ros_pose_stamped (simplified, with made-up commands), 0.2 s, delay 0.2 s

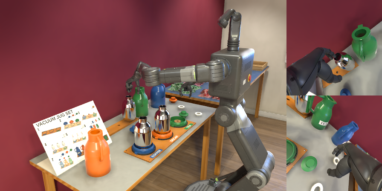R 401 -261 164, 0 0 -100, 100 0 0, 55, tips 15 12 124, 24 82 125, 6 82 126, -10 40 66, -21 39 59. L 643 99 255, -1 -1 -100, -100 7 1, 68, tips 15 -5 124, 24 -88 125, 6 -88 126, -10 -40 66, -21 -39 60. Base. Camera -417 1425 811, 56 -76 -33, -81 -59 -2
right_pose: {position: {x: 0.4008, y: -0.2609, z: 0.1635}, orientation: {x: 0.706, y: 0.708, z: -0.002, w: 0.001}}
right_gripper: {position: 0.0554}
right_thumb: {thumb_x: 0.0150, thumb_y: 0.0117, thumb_z: 0.1245}
right_index: {index_x: 0.0237, index_y: 0.0816, index_z: 0.1252}
right_middle: {middle_x: 0.0061, middle_y: 0.0824, middle_z: 0.1257}
right_ring: {ring_x: -0.0095, ring_y: 0.0402, ring_z: 0.0657}
right_little: {little_x: -0.0215, little_y: 0.0387, little_z: 0.0592}
left_pose: {position: {x: 0.6433, y: 0.0988, z: 0.2551}, orientation: {x: 0.682, y: -0.732, z: -0.001, w: 0.006}}
left_gripper: {position: 0.0675}
left_thumb: {thumb_x: 0.0148, thumb_y: -0.0053, thumb_z: 0.1244}
left_index: {index_x: 0.0237, index_y: -0.0875, index_z: 0.1253}
left_middle: {middle_x: 0.0064, middle_y: -0.0881, middle_z: 0.1255}
left_ring: {ring_x: -0.0098, ring_y: -0.0401, ring_z: 0.0659}
left_little: {little_x: -0.0209, little_y: -0.0389, little_z: 0.0597}
base: {forward: 0.0000, left: 0.0000, turn_left: 0.000}

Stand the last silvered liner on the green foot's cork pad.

right_pose: {position: {x: 0.4006, y: -0.2613, z: 0.1632}, orientation: {x: 0.706, y: 0.708, z: -0.002, w: 0.001}}
right_gripper: {position: 0.0556}
right_thumb: {thumb_x: 0.0151, thumb_y: 0.0111, thumb_z: 0.1245}
right_index: {index_x: 0.0236, index_y: 0.0818, index_z: 0.1252}
right_middle: {middle_x: 0.0061, middle_y: 0.0822, middle_z: 0.1256}
right_little: {little_x: -0.0213, little_y: 0.0387, little_z: 0.0593}
left_pose: {position: {x: 0.7010, y: 0.0874, z: 0.2524}, orientation: {x: 0.706, y: -0.709, z: -0.001, w: 0.001}}
left_gripper: {position: 0.0673}
left_thumb: {thumb_x: 0.0149, thumb_y: -0.0053, thumb_z: 0.1244}
left_index: {index_x: 0.0237, index_y: -0.0877, index_z: 0.1253}
left_middle: {middle_x: 0.0059, middle_y: -0.0875, middle_z: 0.1255}
left_ring: {ring_x: -0.0098, ring_y: -0.0403, ring_z: 0.0660}
left_little: {little_x: -0.0206, little_y: -0.0388, little_z: 0.0596}
base: {forward: 0.0000, left: 0.0001, turn_left: 0.000}
